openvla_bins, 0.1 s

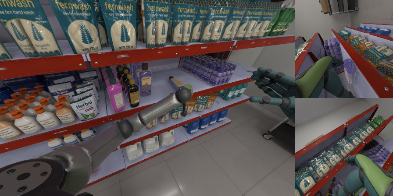R 318 -39 286, -81 -42 41, 57 -73 38, 96, tips 15 -12 123, 21 106 124, 4 106 125, -13 107 122, -28 104 102. L 222 -35 680, -24 -12 96, -96 13 -23, 96, tips 15 12 123, 21 -104 125, 4 -106 126, -13 -107 121, -29 -104 102. Camera 465, 0 -79 -61

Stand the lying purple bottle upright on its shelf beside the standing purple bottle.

128 128 128 128 128 128 255 128 128 128 128 128 128 128 128 128 128 128 128 128 128 128 140 122 137 116 131 125 255 128 128 128 128 128 128 128 128 128 128 128 128 128 128 128
